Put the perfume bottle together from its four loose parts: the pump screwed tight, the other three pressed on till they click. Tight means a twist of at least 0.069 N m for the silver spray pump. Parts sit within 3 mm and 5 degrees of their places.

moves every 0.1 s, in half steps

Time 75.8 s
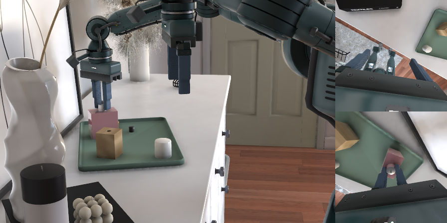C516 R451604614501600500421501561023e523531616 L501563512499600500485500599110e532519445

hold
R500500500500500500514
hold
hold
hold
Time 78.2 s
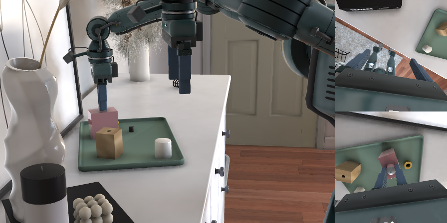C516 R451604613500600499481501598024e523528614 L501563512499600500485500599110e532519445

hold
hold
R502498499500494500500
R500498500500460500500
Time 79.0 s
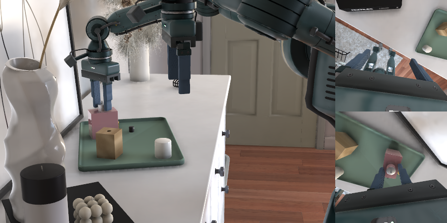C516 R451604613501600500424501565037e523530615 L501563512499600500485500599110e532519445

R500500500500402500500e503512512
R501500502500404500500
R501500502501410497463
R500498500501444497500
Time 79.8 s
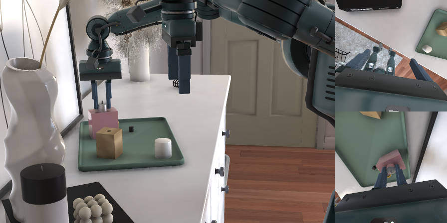C516 R451604613501600500401501490023e523532617 L501563512499600500485500599110e532519445

R500508500500512500500
R500514500500524500500
R500516500500530500500
R500516500500530500500
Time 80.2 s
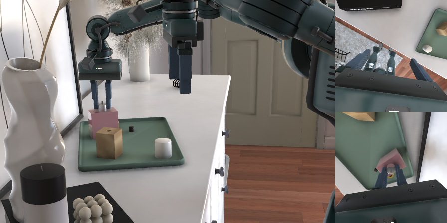C516 R451604613501600500400501507023e523532617 L501563512499600500485500599110e532519445

R500516500500530500500
R500516500500528500500
R500516500500522500500
R500516500500514500500
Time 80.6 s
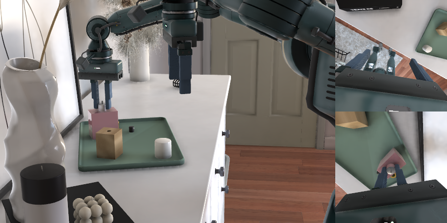C516 R451604613500600500403500524023e523531616 L501563512499600500485500599110e532519445

R500516500500510500500
R500516500500512500500
R498502501500500500500
hold
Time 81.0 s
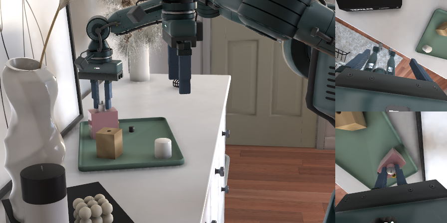C516 R451604614500600500404500527023e523531616 L501563512499600500485500599110e532519445

hold
L500500500
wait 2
R498506501500506500500
R498508501500514500500
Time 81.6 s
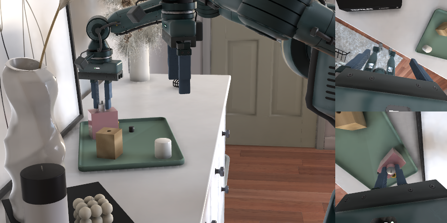C516 R451604614500600500404500528023e523531616 L501563512499600500485500599110e532519445

R498510501500514500500
hold
hold
R498512501500510500500
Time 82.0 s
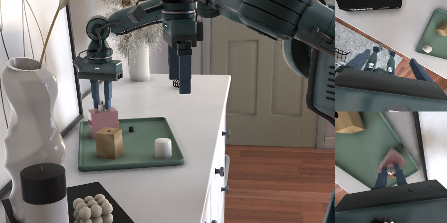C516 R451604614500600501406500534023e523531616 L501563512499600500485500599110e532519445

R498514501500518500500
R498516501500514500500
hold
hold
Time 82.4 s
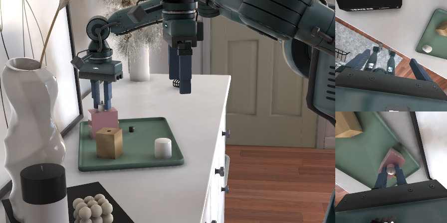C516 R451604613500600501409500541023e523531616 L501563512499600500485500599110e532519445

R498508501
R498502501500502500513
R498500501
hold
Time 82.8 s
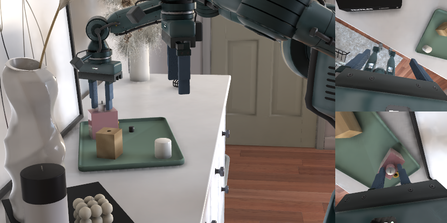C516 R450604614500600501409500542036e523531616 L501564512499600500485500599110e532519445

hold
hold
hold
R503490507497502499517
R509482516497504499500
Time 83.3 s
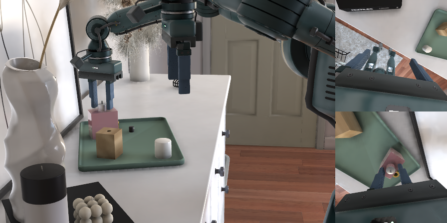C516 R451603614501600500409500542042e523530616 L501563512499600500485500599110e532519445

R518492538500508500500
R525512559500514500500
R527538563500516500500
R523556553500518500500
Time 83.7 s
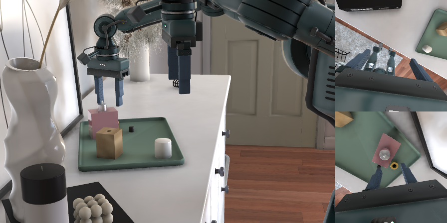C516 R455606625500600499413501550053e528531622 L501563512499600500485500599110e532519445

R514554533500514500500
R506540513500510500500
R501520502
R500506500
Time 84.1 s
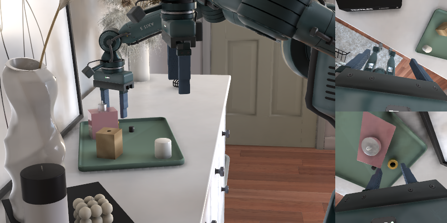C516 R457615629501600499418501557053e528535623 L501563512499600500485500599110e532519445

hold
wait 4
R499508503501500502500
R496516506
R496528506
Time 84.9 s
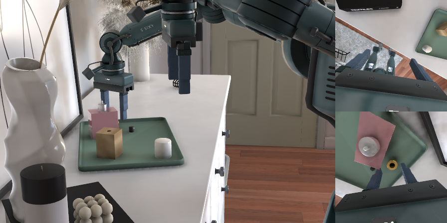C516 R457616630500600500418500557053e527536624 L501563512499600500485500599110e532519445

R496532502500500500485e484504483
R498528501e481494476
R498518501e487492480
R500510500
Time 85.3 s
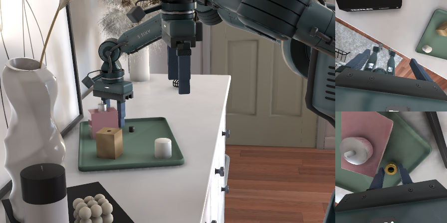C516 R456622630500600500418500557038e524536619 L501563512499600500485500599110e532519445

hold
hold
R500500500501500502462
hold
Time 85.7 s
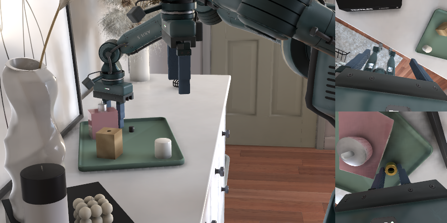C516 R456623630499600500418499557030e524536619 L501563512499600500485500599110e532519445

hold
hold
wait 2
R500488500
R500472500
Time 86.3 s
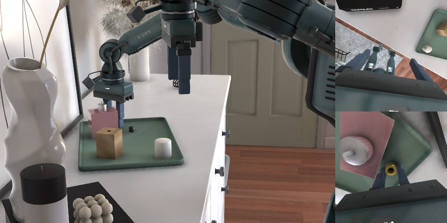C516 R456622630499600500418499557030e524535620 L501563512499600500485500599110e532519445

R500450500
R499430498
R499418492
R495416483
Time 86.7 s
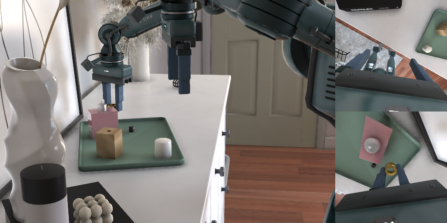C516 R456608630499600500418499557030e527528620 L501563512499600500485500599110e532519445

R488424462
R480438443
R480460437
R483480444
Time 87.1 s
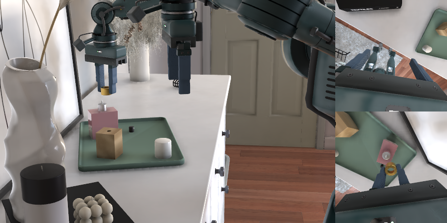C516 R453594619499600500418499557030e526521614 L501563512499600500485500599110e532519445

R488498462
R493510479
R496510491
hold
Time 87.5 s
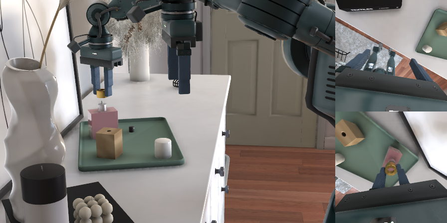C516 R451595613499600500418499557030e524521611 L501563512499600500485500599110e532519445

R500500500
hold
hold
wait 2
R499508503
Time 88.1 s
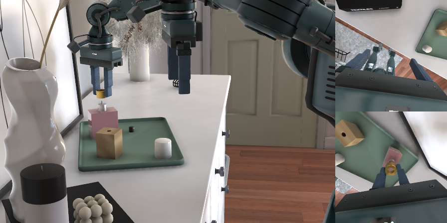C516 R451595613499600500418499557030e524521612 L501563512499600500485500599110e532519445

R498516505
R500522504
R501524502
R500520500
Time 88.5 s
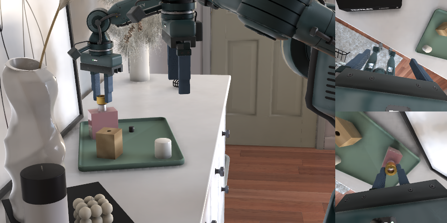C516 R451600614499600500418499557030e523523612 L501563512499600500485500599110e532519445

R500516500
hold
R500504500
hold
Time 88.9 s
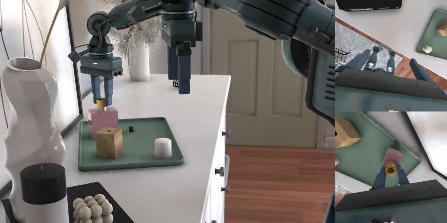C516 R451601614499600500418499557030e523524612 L501563512499600500485500599110e532519445

hold
R500508500
R500520500
R500526500
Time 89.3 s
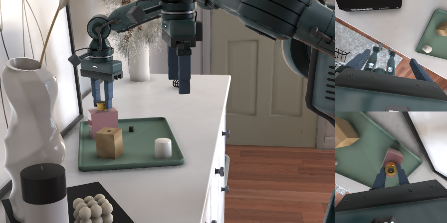C516 R451604614499600500418499557030e523525612 L501563512499600500485500599110e532519445

R500526500
R500534500
R501542502
R501540502
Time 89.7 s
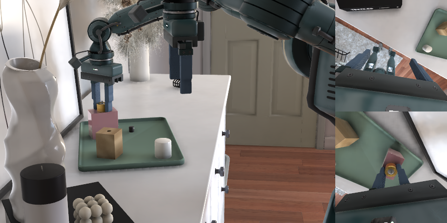C516 R451605614499600499418500557030e522526612 L501563512499600500485500599110e532519445

R501534502
hold
hold
R501520502
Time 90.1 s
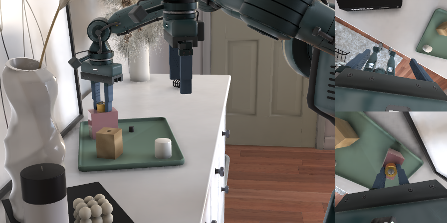C516 R451605614499600499418500557030e522527612 L502563512499600500485500599110e532519445

R501508502
R501502502
R501496502
hold
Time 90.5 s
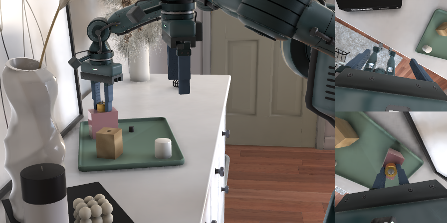C516 R451605614500600500418500557030e522526612 L501563512499600500485500599110e532519444

hold
R500496500
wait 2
R500498500
R500500500500500500513
R500502500
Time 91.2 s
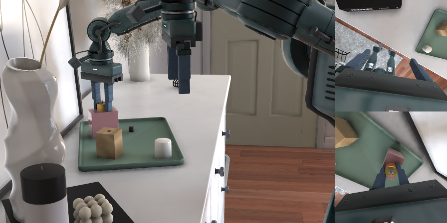C516 R451605614499600500418499557034e522526612 L501563512499600500485500599110e532519445

hold
hold
hold
hold
R500486500
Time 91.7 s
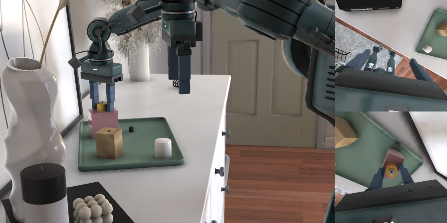C516 R451605614500600500418500557043e522526612 L501563512499600500485500599110e532519445

R502470499
R507456501499496498500
R515454504501494497493
R528474510502492499500
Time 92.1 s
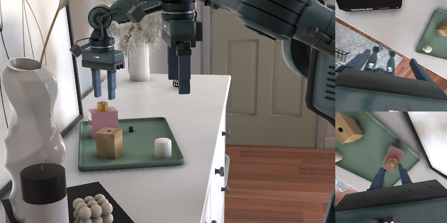C516 R453596615500600501416500555036e525522613 L501563512499600500485500599110e532519445

R543504514500492500500
R558532519498490501500
R565554520500488500500
R558568519499486498500
